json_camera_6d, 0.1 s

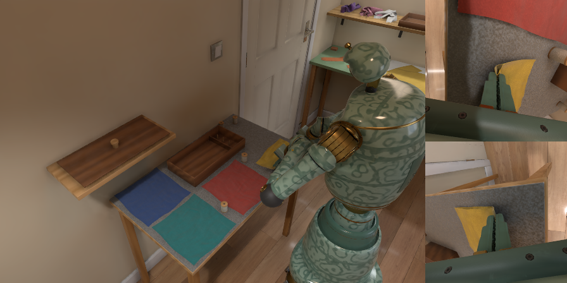R 444 23 1668, -34 47 81, 67 73 -14, 2. L 310 116 1551, -34 48 81, -66 -73 16, 2. Base. Camera 1106, -3 -78 -63
{"right": {"position": [0.444, 0.023, 1.668], "rotation": [0.661, -0.494, 0.565, 0.668, 0.731, -0.142], "gripper": 0.002}, "left": {"position": [0.310, 0.116, 1.551], "rotation": [-0.671, 0.479, -0.566, -0.661, -0.732, 0.164], "gripper": 0.002}, "base": [0.000, 0.000, 0.000]}

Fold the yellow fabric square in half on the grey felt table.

{"right": {"position": [0.446, 0.024, 1.667], "rotation": [0.661, -0.496, 0.563, 0.666, 0.733, -0.137], "gripper": 0.002}, "left": {"position": [0.312, 0.119, 1.551], "rotation": [-0.671, 0.484, -0.562, -0.660, -0.736, 0.154], "gripper": 0.000}, "base": [0.000, 0.000, 0.000]}
